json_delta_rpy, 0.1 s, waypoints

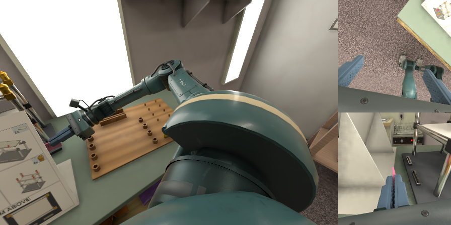R 563 -173 95, 37 90 -23, 92 -34 18, 3. L 415 339 191, 0 0 -100, 0 -100 0, 110. Base. Head -64 38. Camera 67 -78 465, 34 -70 -62, -90 -44 0

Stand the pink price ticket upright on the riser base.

{"right": {"position": {"x": 35.2, "y": 30.7, "z": -9.1}, "rotation": {"roll": -0.1, "pitch": 0.8, "yaw": -1.4}, "grip": 0.04}, "left": {"position": {"x": -0.3, "y": 0.3, "z": -0.2}, "rotation": {"roll": -0.1, "pitch": 0.0, "yaw": 0.0}}, "base": {"forward": 0.2, "left": 0.4, "turn_left": 0.0}, "head": {"pan": 0.3, "tilt": 0.0}}
